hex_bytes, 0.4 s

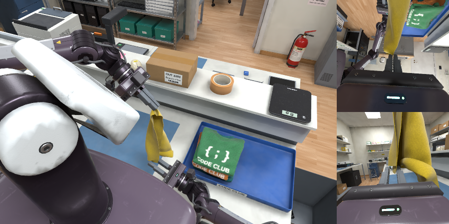R -67 786 495, -82 -26 50, 52 0 85, 19. L -49 514 530, 68 64 -37, 47 0 88, 2. Base. Camera 975, -1 72 70, 100 1 0

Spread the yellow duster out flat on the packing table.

800800800800800800CEC800800800800800800F57800800800
